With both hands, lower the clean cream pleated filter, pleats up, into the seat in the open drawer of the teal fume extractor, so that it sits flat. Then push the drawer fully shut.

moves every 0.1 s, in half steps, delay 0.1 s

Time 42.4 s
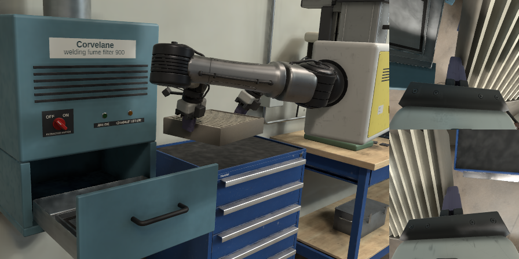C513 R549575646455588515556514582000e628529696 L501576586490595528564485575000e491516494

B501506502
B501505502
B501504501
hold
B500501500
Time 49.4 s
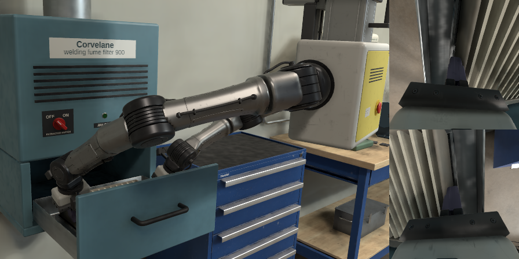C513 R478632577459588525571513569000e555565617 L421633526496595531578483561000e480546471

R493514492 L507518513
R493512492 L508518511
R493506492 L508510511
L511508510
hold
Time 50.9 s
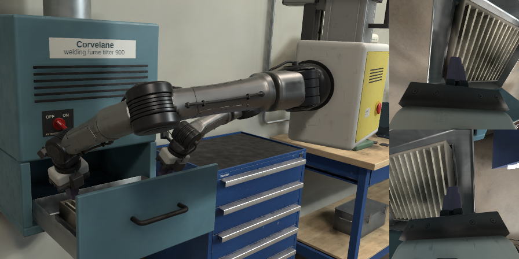C513 R481615578458587525570514570000e554557626 L423610520495590543568471568000e483536458

R500456500 L558424449522476493500
R502458501 L565430448522476493500
R500458500 L569438445522478493500
R500456500 L576446444522478493500
R501458498 L580456444520476492500
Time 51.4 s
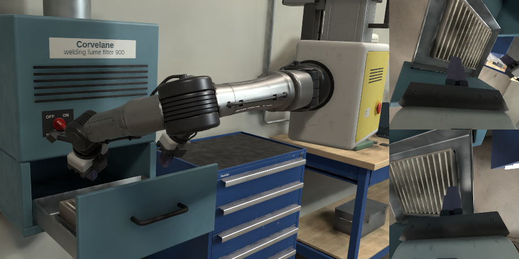C513 R481603578458587525571514569000e553551628 L440590506488580559550453573000e502529431

R502458496 L586472445522476491500
R500456496 L589488449524476492500e607494436
R501456494e495472502 L591514459524476492500e601500448
R501456494 L590538470522476491500e590504461
R500456491 L580558485522476493500
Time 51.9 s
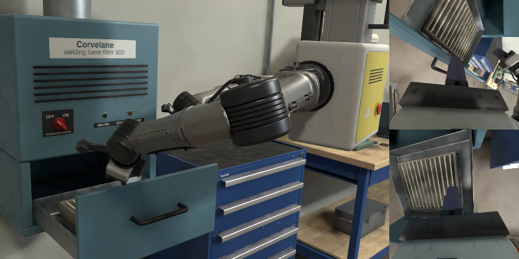C513 R481591577458587525570514569000e552545629 L463588493478567571529435571000e530527412

R503462490 L567572496519478494500
R502464492 L552570504516484495500
R501472494 L537560508511488497500
R500486496 L519534503505494498500
L507512499
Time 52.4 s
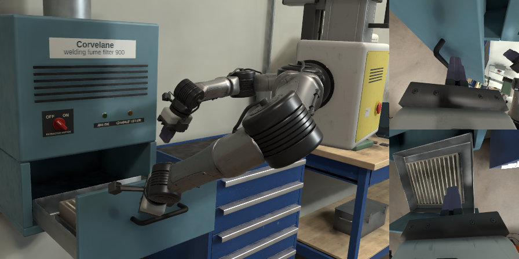C513 R482582575458587525571514569000e550539629 L478605493469558575515425564000e540533409

hold
hold
L488500514
L476498526
L471498530
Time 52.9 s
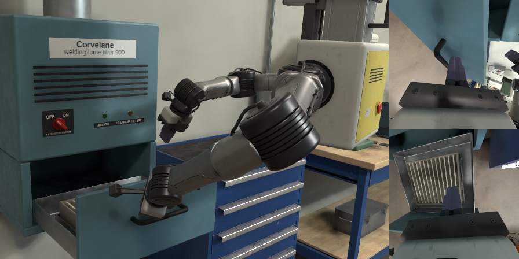C513 R482582575458587525571514569000e550539629 L477605495469558576515424564000e539534409

L476500526
L482500522
L482500522
L478500525
L471500530
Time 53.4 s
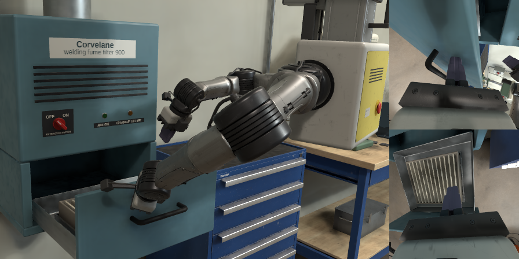C513 R482582574458587525571514569000e550539629 L471605501469558575515424564000e529533413

L464500540
L457500550
L447498560
L441498567
L436500573
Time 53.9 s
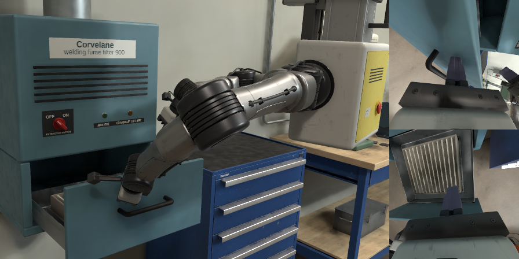C513 R482582575458587525571514569000e550539629 L459605514469558575514425564000e513531422

L432500575
L432500575
L435500574
L435500574
L435500574
